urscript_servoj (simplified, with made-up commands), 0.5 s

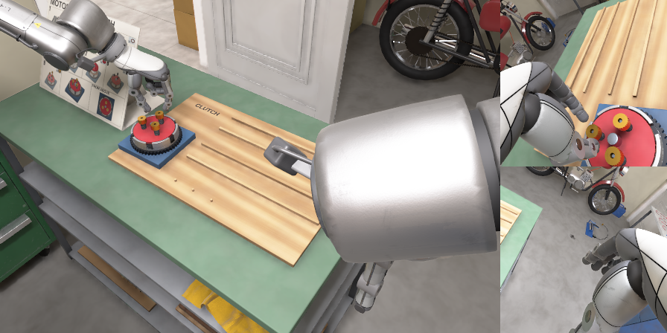R joints 81 93 -57 115 -93 75 -135, 535 -318 304, 0 0 -100, 100 0 0, 104, tips 9 -10 133, 25 112 135, 7 113 135, -11 113 131. L joints 97 88 -116 123 69 -25 35, 595 332 110, -1 0 -100, -84 54 1, 13, tips 15 -29 134, 16 -72 136, 7 -45 78, -11 -44 71. Torso joints 587. Camera 283 -392 659, 45 55 -71, 76 -65 -2
right: servoj([1.4219, 1.6302, -0.9881, 2.0088, -1.6277, 1.3072, -2.3553])
right: rq_move(0)
right: set_thumb([0.009, -0.010, 0.133])
right: set_index([0.025, 0.112, 0.135])
right: set_middle([0.007, 0.113, 0.135])
right: set_ring([-0.011, 0.113, 0.131])
left: servoj([1.6854, 1.5340, -2.0184, 2.1552, 1.2084, -0.4433, 0.6044])
left: rq_move(223)
left: set_thumb([0.015, -0.029, 0.134])
left: set_index([0.016, -0.072, 0.136])
left: set_middle([0.007, -0.045, 0.078])
left: set_ring([-0.011, -0.044, 0.071])
set_torso([0.587])

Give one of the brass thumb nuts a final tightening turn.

right: servoj([1.4228, 1.6286, -0.9881, 2.0061, -1.6276, 1.3086, -2.3567])
left: servoj([1.5319, 1.5820, -1.8887, 2.3544, 0.7000, -0.8941, 1.5356])
left: rq_move(224)
left: set_thumb([0.015, -0.029, 0.135])
left: set_middle([0.007, -0.046, 0.079])
